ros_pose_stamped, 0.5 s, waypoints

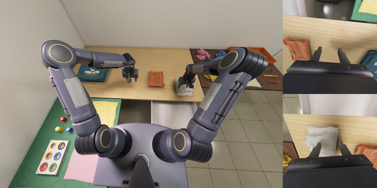R 521 -331 860, 6 -9 -99, -13 99 -10, 60. L 512 104 933, 14 0 -99, -1 100 0, 54. Base. Head 3 60. Camera 40 3 1545, 49 3 -87, 5 -100 0
right_pose: {position: {x: 0.5209, y: -0.3315, z: 0.8597}, orientation: {x: -0.064, y: 0.996, z: -0.048, w: 0.027}}
right_gripper: {position: 0.0598}
left_pose: {position: {x: 0.5120, y: 0.1043, z: 0.9332}, orientation: {x: -0.003, y: 0.997, z: 0.000, w: 0.071}}
left_gripper: {position: 0.0543}
base: {forward: 0.0000, left: 0.0000, turn_left: 0.000}
head: {pan: 0.051, tilt: 1.052}

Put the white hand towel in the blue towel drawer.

right_pose: {position: {x: 0.5728, y: -0.3263, z: 0.8528}, orientation: {x: 0.001, y: 0.998, z: -0.059, w: -0.001}}
right_gripper: {position: 0.0628}
left_pose: {position: {x: 0.5124, y: 0.1046, z: 0.9327}, orientation: {x: -0.003, y: 0.997, z: 0.000, w: 0.071}}
head: {pan: 0.054, tilt: 1.052}
